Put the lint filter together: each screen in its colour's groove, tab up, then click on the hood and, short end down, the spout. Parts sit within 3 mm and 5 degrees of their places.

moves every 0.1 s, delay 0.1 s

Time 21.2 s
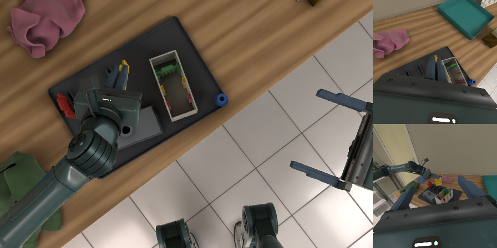C586 R551659257407507536536498593110e659685199 L473696290514563576598500482003e415667192

L514500498500519500500
L513500497500519500500
L513500497501519500500
L513500497501518500500
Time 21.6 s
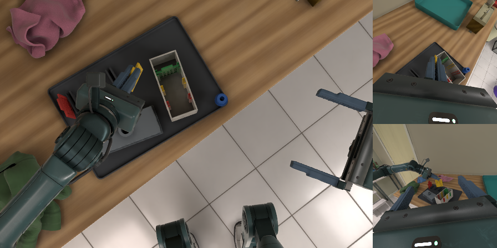C586 R551659257407507536536498593110e659685199 L479697289535563569589500455003e414666191

L513500496500518500500
L513500496500519500500
L513501496500519500500
L513501496500519500500
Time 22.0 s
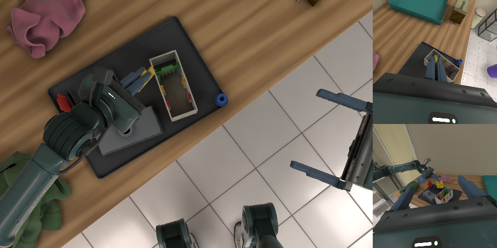C586 R551659257407507536536498593110e659685199 L485696288553563557573501432003e415667192

L512500496500519500500
L512500495500519500500
L512500495501518501500
L511500496501517501500
